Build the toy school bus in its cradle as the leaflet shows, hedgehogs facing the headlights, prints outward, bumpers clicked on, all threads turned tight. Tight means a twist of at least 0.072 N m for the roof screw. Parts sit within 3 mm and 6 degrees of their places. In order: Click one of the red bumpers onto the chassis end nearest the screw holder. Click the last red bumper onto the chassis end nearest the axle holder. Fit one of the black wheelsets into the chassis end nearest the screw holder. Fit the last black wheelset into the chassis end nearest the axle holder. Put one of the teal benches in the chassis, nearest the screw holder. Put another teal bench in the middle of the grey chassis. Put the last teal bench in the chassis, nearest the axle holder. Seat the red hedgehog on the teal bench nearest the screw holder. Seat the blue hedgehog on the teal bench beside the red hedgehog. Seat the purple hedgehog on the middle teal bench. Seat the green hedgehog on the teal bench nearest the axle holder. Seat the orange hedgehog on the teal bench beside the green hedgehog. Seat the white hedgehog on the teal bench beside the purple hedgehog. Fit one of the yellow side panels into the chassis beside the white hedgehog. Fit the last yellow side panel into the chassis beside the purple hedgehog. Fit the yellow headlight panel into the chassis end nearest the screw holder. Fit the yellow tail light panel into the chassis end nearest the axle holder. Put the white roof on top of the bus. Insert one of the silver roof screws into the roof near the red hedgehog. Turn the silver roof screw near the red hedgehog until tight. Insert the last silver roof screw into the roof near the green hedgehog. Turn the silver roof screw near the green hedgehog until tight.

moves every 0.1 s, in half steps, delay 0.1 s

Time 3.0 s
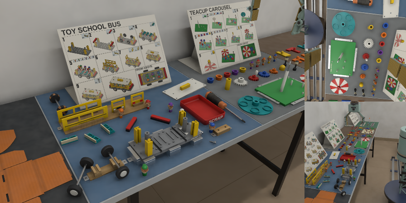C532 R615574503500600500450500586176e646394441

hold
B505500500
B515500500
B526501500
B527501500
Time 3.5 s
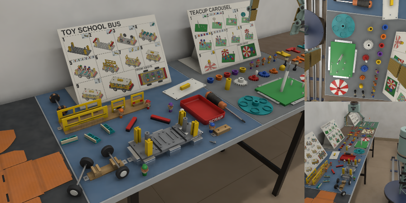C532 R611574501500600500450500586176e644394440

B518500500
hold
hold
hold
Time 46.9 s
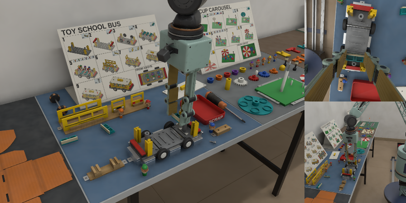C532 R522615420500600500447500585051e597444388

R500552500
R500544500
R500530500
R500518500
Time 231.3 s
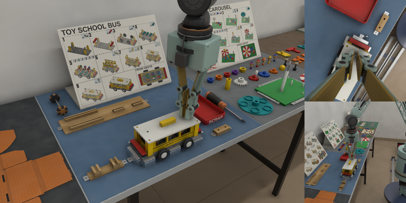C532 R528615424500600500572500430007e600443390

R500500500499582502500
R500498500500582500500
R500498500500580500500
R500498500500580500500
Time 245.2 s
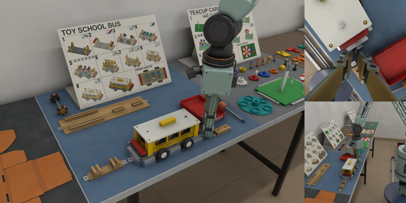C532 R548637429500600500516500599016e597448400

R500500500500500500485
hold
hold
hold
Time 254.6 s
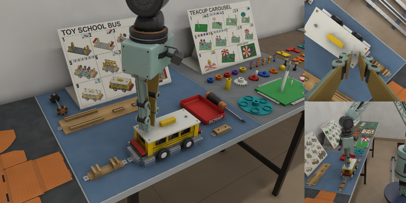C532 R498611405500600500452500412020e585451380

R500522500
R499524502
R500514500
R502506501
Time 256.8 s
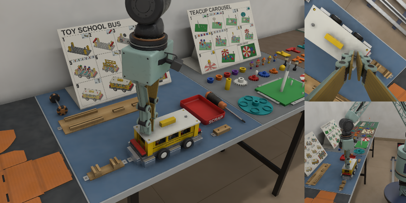C532 R498615406500600500452500412008e583452381

R500498500500552500500
R500498500500576500500
R500498500500582500500
R500498500500582500500
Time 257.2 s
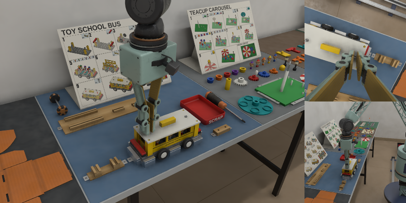C532 R498615406500600500421500438007e583452381

R500498500500584500500
R500498500500584500500
R500498500500584500500
R500498500500582500500
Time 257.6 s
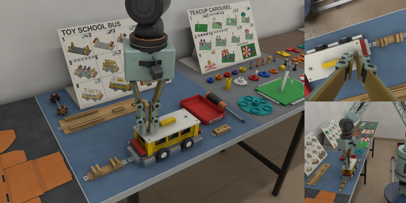C532 R498615406500600500400500495007e583452381

R500498500500584500500
R500498500500584500500
R500498500500582500500
R500498500500582500500
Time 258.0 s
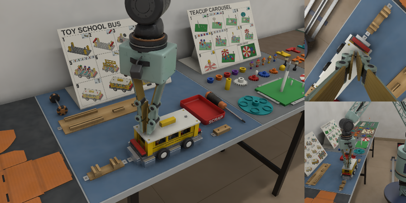C532 R498615406500600500416500554007e583452380

R500498500500584500500
R500498500499584502500
R500498500499582502500
R500498500500584500500
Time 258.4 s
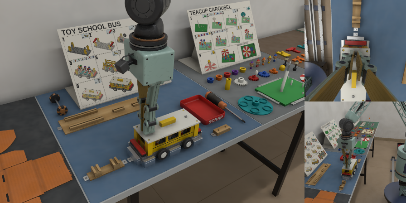C532 R498615406499600500463500593007e583452381

R500500500498584499500
R500500500500582500500
R500498500500582500500
R501498498500584500500
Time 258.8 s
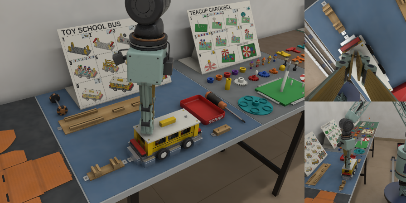C532 R498615406500600500524500597007e583452381

R500498500500584500500
R500498500500584500500
R500498500500582500500
R500498500500582500500
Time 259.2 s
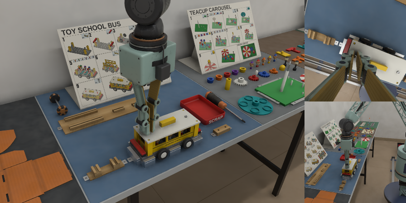C532 R498615406500600500576500565007e583452380

R500498500499584502500
R500498500499584502500
R500498500500584500500
R500498500500582500500
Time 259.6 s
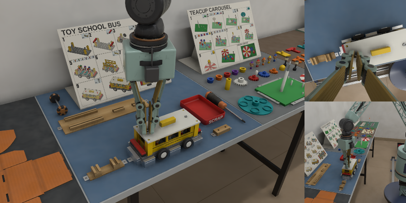C532 R498615406500600500600500509007e583452381

R500498500500582500500
R500498500500582500500
R500498500500584500500
R500498500500584500500
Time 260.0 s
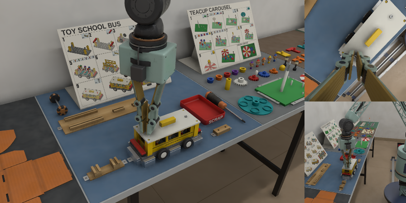C532 R498615406500600500586500450007e583452381

R500498500499584502500
R500498500500584500500
R501498498500584500500
R501498498500584500500
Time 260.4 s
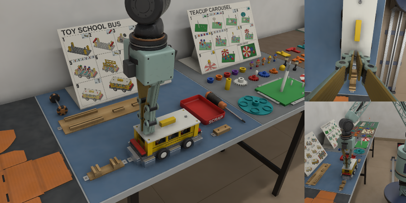C532 R498615406500600500541500409007e583452381

R500498500500582500500
R500498500500558500500
R500498500500526500500
hold
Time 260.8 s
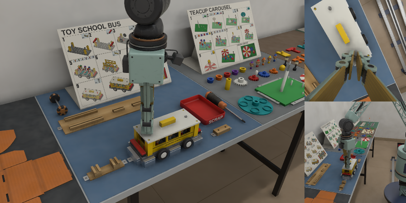C532 R498615405500600500492500400007e583452381

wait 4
R500496500
hold
hold
hold
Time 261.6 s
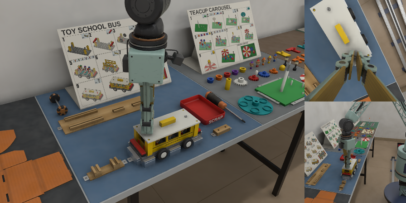C532 R498615405500600500492500400007e583452381

R500498500500500500510
R500498500500500500505
hold
hold
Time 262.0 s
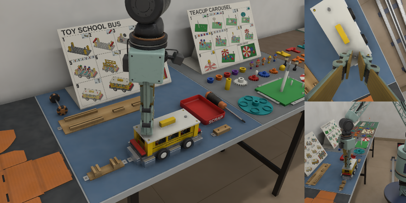C532 R498615405500600500492500400018e583452381

hold
hold
R500500500500490500500
R500500500500458500500
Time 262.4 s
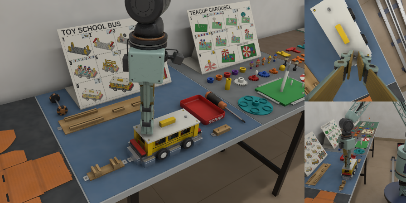C532 R498615405500600500492500400013e583452381

R500500500500430500500
R500500500500416500500
R500500500500416500500
R500500500500416500500
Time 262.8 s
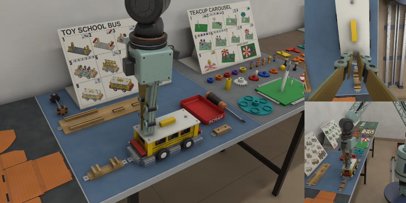C532 R498615405500600500542500409013e583452381

R500500500500416500500
R500500500500416500500
R500500500500416500500
R500500500500416500500
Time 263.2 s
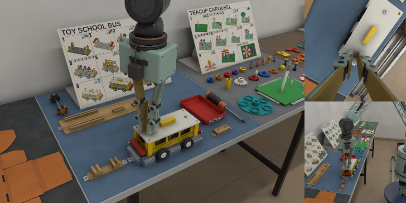C532 R498615405500600500587500451013e583452381

R500500500500416500500
R500500500500416500500
R500500500500414500500
R500500500500416500500
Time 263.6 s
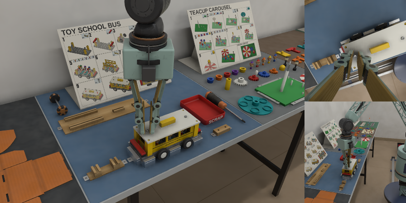C532 R498615405500600500599500511013e583452381

R500500500500416500500
R500500500500416500500
R500500500500416500500
R500500500500416500500
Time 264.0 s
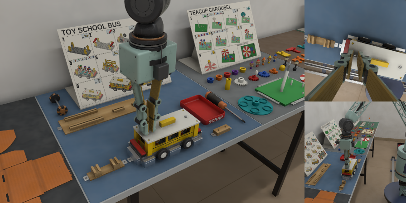C532 R498615405500600500574500568013e583452381

R500500500500416500500
R500500500500416500500
R500500500500416500500
R500500500500416500500
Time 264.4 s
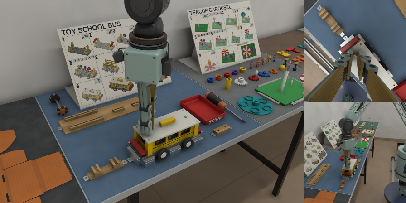C532 R498615405500600500520500598013e583452381

R500500500502416501500
R500500500502416501500
R500500500500416500500
R502500501500416500500
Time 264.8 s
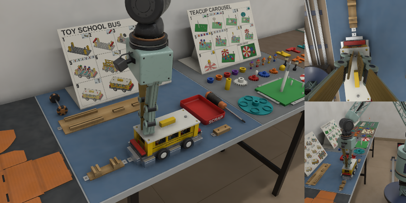C532 R498615405500600501459499591013e583452380

R502500501500416500500
R500500500500416500500
R499500502500416500500
R500500500500416500500
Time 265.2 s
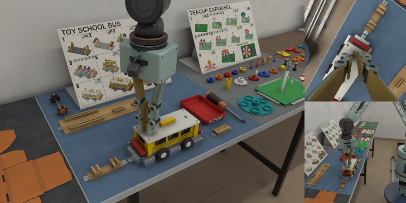C532 R498615406500600500413500550013e583452380

R500500500500416500500
R500500500500416500500
R500500500500416500500
R500500500500416500500
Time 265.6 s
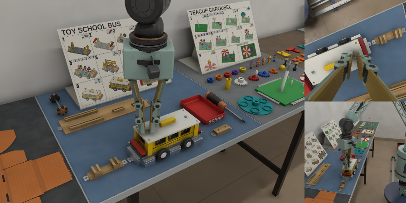C532 R498615406500600500401500490013e583452381

R500500500500416500500
R500500500500416500500
R500500500500416500500
R500500500500418500500
